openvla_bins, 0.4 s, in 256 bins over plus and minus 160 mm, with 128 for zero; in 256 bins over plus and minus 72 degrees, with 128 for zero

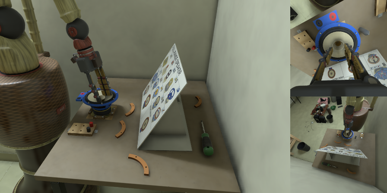R -185 -9 921, 24 87 43, 43 -49 75, 46. Camera 539, -1 -87 -49

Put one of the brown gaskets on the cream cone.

141 119 103 129 133 133 49
